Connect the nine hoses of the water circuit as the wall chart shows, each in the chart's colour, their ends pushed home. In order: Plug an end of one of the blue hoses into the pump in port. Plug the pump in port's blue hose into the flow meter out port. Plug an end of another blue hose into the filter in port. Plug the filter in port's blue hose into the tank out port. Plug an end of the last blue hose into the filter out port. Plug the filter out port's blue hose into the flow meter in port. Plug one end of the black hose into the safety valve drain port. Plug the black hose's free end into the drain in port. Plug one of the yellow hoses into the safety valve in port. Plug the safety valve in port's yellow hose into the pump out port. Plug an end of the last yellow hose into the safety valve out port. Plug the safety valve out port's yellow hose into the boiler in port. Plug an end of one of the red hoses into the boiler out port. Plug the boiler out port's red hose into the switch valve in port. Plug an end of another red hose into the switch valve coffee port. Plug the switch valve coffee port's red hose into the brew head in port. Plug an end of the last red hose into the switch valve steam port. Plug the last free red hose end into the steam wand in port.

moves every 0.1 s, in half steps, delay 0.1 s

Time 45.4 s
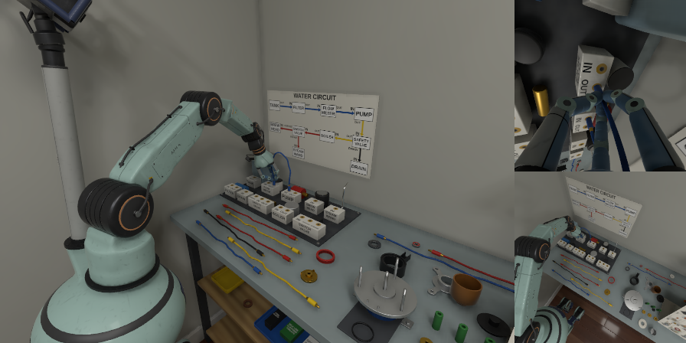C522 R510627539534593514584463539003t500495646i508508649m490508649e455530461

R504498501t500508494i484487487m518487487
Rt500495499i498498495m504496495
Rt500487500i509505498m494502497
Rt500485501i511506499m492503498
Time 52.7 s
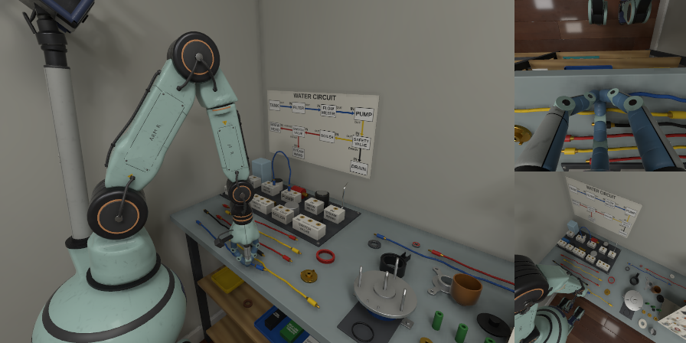C522 R484643420501600500481500598000t500493647i506501646m490506648e463496414

R505476504500500503500
R511448506
R514432505
R514438505498500499500
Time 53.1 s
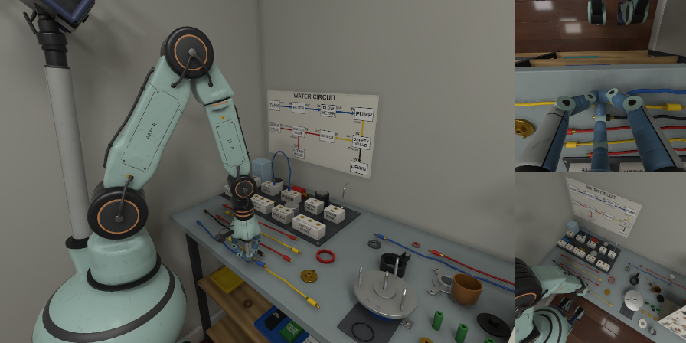C522 R485638420500600500481500598000t500493647i506501645m491506648e458492411

R509458504
R505480504
R502494501
hold
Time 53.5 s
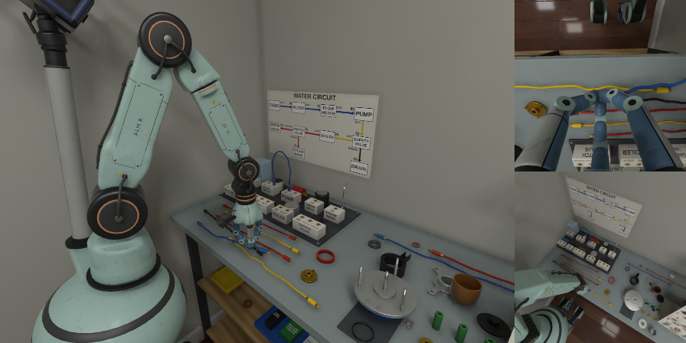C522 R487628421500600500481500598000t500493647i506501645m491506648e450487407

hold
R514498508500498500500
R531492519500494500500
R555486534500492500500
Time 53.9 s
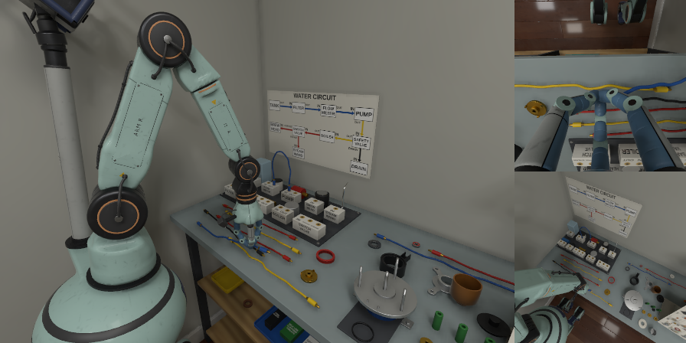C522 R488628422500600500480500598000t500493647i506501645m491506648e450487408

R575482547500488500500
R587478554502486501500
R592476554502486501500
R593476556500486500500
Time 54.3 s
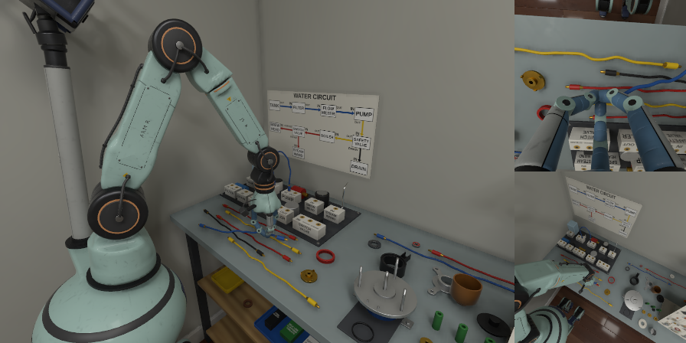C522 R503624431499600500472500596000t500493647i506501645m491506648e455490411

R594478558500486500500
R593478556501488498500
R591480552501488498500
R587492541500490497500
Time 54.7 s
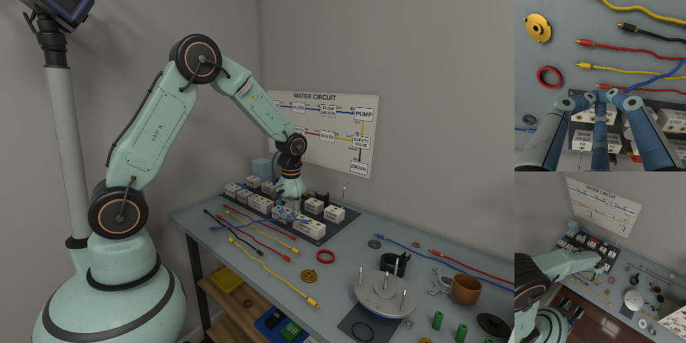C522 R523619443499600500462500593000t500493647i506501645m491506648e465498416

R579510525500492497500
R570530503
R560544488501498498500
R546548485
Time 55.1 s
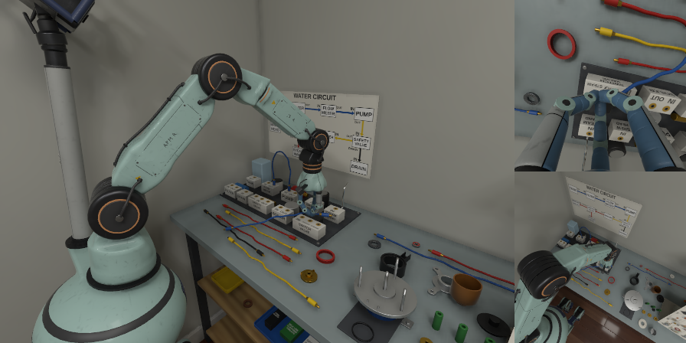C522 R540621449499600499457500590000t500493647i506501645m491506648e475508419

R531542489
R519530492
R508518496t500522486m528483478
R503510500t500515490i483493487m521488484
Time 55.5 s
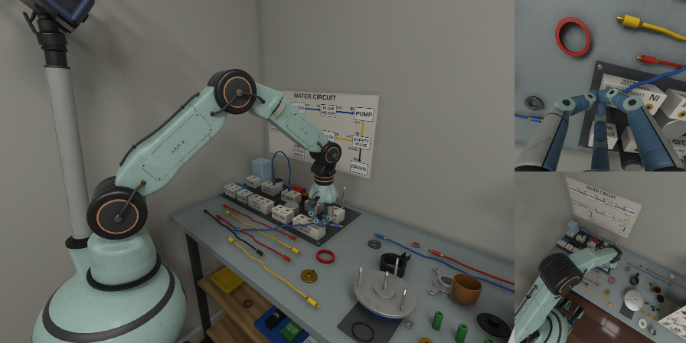C522 R548629446500600500457500590000t500493647i506501645m491506648e482515420

Rt500499497i499502497m505497495
R500500500t500489499i510509501m494503499
Rt500487500i512510502m492504500
Rt500487501i513511503m491503500
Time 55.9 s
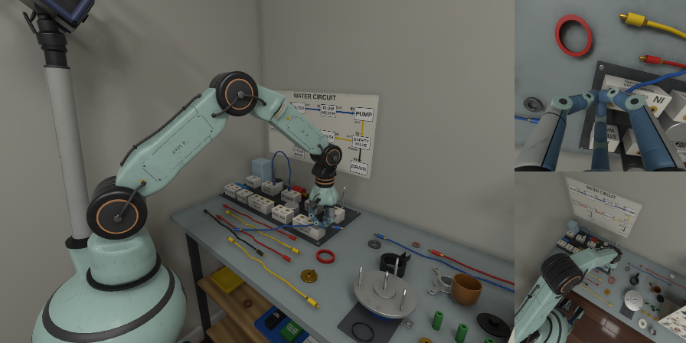C522 R548631446500600500457500590004t500490645i507501644m490507646e483516420

Rt500495501i507506502m495502501
Ri502501500m498501500
R500496500t500502500
R500478500i499499500m501500500
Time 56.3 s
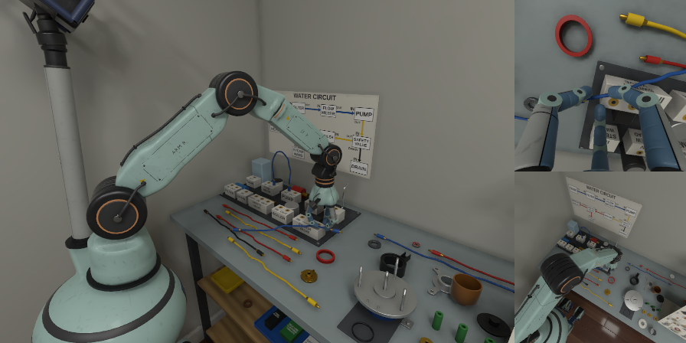C522 R548631446500600500457500590026t500479647i518511647m482510647e483516420

R504458501
R526446509
R547448518
R536468515
